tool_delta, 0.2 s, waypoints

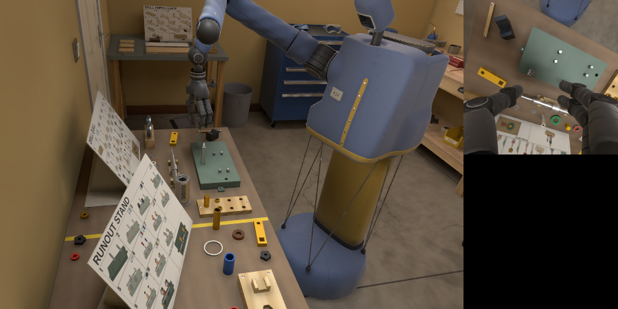R -87 656 1286, 3 100 -4, 54 -5 -84, 67, tips 0 -45 177, 15 44 178, -15 44 178. Base. Camera 845, 4 53 84, 100 -8 0

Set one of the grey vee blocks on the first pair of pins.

R454446496502501479501t500500500i500501500m500501500 B500500500
